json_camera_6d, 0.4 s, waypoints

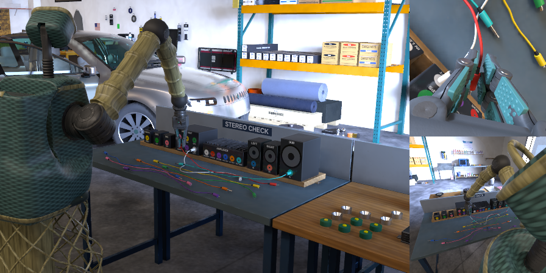R -121 35 2591, 4 98 21, -99 2 10, 11. Camera 711, 1 -98 -22
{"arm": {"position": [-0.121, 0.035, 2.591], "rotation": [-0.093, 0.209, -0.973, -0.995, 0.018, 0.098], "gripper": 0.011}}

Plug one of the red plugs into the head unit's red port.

{"arm": {"position": [-0.171, 0.030, 2.653], "rotation": [-0.509, 0.182, -0.841, -0.861, -0.106, 0.498], "gripper": 0.000}}
